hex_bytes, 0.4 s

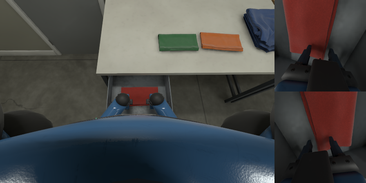R 102 830 235, 0 98 20, -1 -20 98, 60. L -74 830 234, 1 98 20, 0 20 -98, 60. Base. Head 0 69. Camera 1525, 0 93 36, 100 0 0

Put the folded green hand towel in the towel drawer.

8058466D56638148078408137BD6C89C57EA7F382F800800800800800
